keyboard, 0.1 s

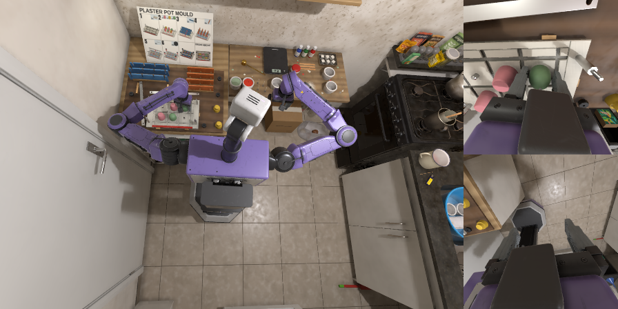R 330 964 548, 0 100 0, 100 0 -5, 94. L -172 1155 614, 0 100 0, 98 0 -21, 51. Base. Camera 1193, 9 96 27, 100 -10 0

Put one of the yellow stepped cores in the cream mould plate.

L> r8 z5
